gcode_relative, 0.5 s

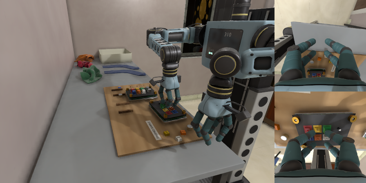R 379 40 69, -6 -2 -100, 6 -100 1, 23, tips 19 -20 131, 19 19 130, -19 19 131, -19 -19 131. L 380 312 93, 0 0 -100, 100 9 0, 22, tips 19 19 132, 19 -19 131, -19 -19 131, -19 19 131. Base. Camera 693 629 403, -25 -89 -39, -96 27 0

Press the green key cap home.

T1 G91 G1 X0.0 Y-0.1 Z-2.5 A0.1 B-0.2 C0.0 S23.2
T1 M100 (index) 0.0 0.2 1.4
T2 G91 G1 X0.0 Y0.0 Z0.0 A0.0 B0.0 C0.0 S22.5
